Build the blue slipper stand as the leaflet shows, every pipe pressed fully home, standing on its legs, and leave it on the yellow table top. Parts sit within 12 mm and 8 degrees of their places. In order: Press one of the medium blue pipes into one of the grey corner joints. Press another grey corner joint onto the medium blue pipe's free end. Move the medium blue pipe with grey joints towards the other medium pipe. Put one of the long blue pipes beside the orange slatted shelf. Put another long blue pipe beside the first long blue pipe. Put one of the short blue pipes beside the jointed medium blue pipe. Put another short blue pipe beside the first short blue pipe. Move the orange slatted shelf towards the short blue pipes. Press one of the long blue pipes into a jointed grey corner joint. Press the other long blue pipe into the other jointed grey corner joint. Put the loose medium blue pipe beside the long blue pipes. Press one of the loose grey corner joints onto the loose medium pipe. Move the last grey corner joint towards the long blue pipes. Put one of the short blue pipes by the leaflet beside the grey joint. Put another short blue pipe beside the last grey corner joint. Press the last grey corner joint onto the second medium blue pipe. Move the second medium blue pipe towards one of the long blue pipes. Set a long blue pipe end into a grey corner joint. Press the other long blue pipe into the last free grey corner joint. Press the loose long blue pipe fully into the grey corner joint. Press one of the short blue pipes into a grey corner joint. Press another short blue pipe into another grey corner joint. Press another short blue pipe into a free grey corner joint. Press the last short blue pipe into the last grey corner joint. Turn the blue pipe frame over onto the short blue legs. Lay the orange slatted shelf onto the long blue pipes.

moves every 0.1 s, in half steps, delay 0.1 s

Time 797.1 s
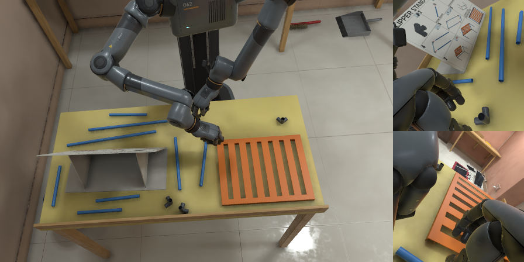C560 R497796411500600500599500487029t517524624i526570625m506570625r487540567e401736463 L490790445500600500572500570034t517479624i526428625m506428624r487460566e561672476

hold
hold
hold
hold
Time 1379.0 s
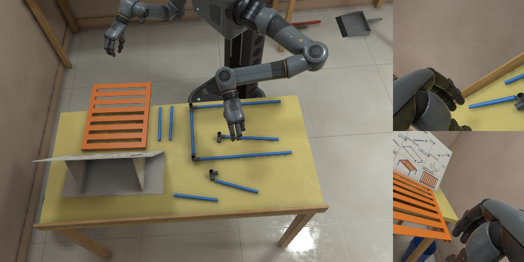C560 R390786528479593469447462424029t517524624i526570625m506569625r487540567e457804619 L520780408509593463479538590035t516479624i526428625m506428625r487460567e600742467

R496500513500502500500 L470500503501506501500 B500500508
R496500513500502500500 L476500503501504501500
R496500513500504500500 L480498501500504500500e486478485
R496500513 L483500501e488480492
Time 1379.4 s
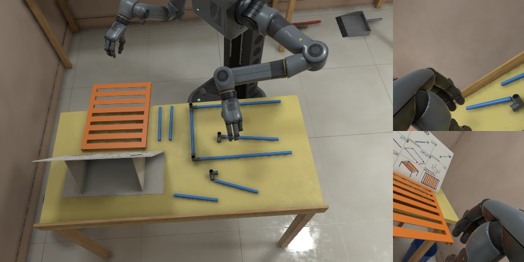C560 R391786528479593469447463424029t517524624i526570625m506569625r487540567e457804619 L517780409508593463481537591035t516479624i526428625m506428625r487460567e598738465

R496500510500502500500 L489500501500502500500
L494498500
hold
hold
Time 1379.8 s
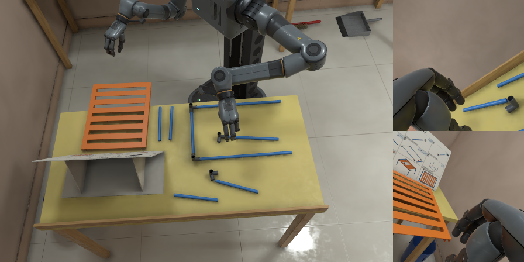C560 R390786530478593469446462424029t517524624i526570625m506569625r487540567e458803620 L515780409507593463482538591035t516479624i526428625m506428625r487460567e597737463

hold
L492500503500504500500
L479500508500508500500
L460500518497516500500
L443498524496522502500
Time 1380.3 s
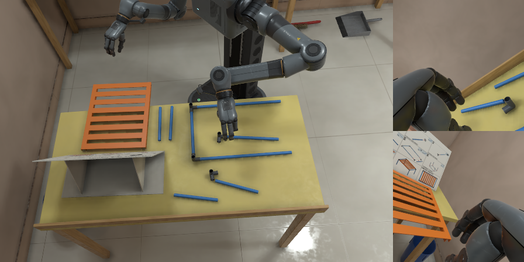C560 R390786530478593469446463424029t517524624i526570625m506569625r487540567e458803620 L512780410506593463486538592035t516479624i526428625m506428625r487460567e595736462

L428498530496528502500
L418500534496532502500
L414502536496534502500
L414502536496534502500
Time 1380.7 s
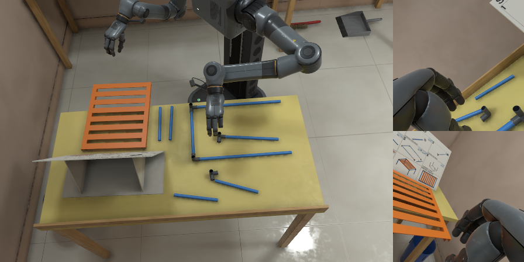C560 R390786530478593469446463424029t517524624i526570625m506569625r487540567e458803620 L496780416497591459506541591035t516479624i526428625m506428625r487460567e588738457

L414502536496534502500
L414502536496536502500
L416500535496536502500e464534486
L417500536497534503500e461530487
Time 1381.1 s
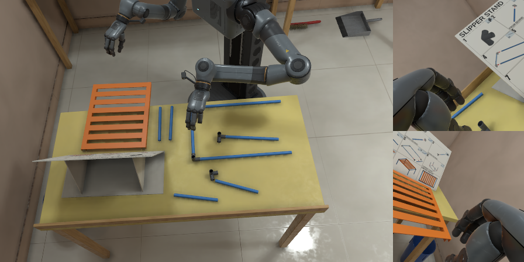C560 R390786530478593469446463424029t517524624i526570625m506569625r487540567e458803620 L477780424486590458528544585035t516479624i526428625m506428625r487460567e580748453

L423502533497530503500
L435502528496528502500
L454500518499520501500
L472500513500512500500
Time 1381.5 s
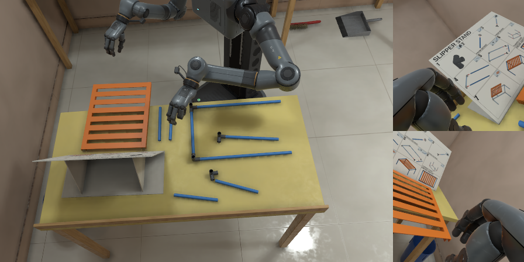C560 R390786530478593469446463424029t517524624i526570625m506569625r487540567e458803620 L461780430477588459545547576035t516479624i526428625m506428625r487460567e573754451

L486500506
hold
hold
hold
